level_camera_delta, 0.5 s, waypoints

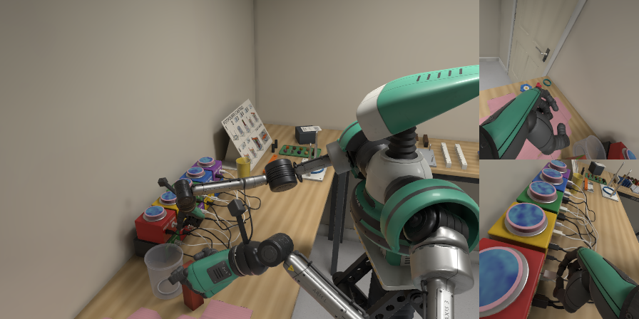R -235 792 1093, -39 92 -5, 50 26 83, 0, tips 16 38 106, 20 53 107, 7 45 63, -10 43 56, -22 42 50. L -133 542 623, -50 47 73, 76 -18 63, 15, tips 17 -26 106, 17 -68 107, 6 -44 74, -10 -40 66, -21 -39 60. Base. Camera 895, -2 43 90, 100 4 0

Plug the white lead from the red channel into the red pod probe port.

R492498501500500500500t503513493i502489493m500499500r500500500l500500500 L500500500500500500499t500500500i500500500m500500499r500500500l500500500 B500500500
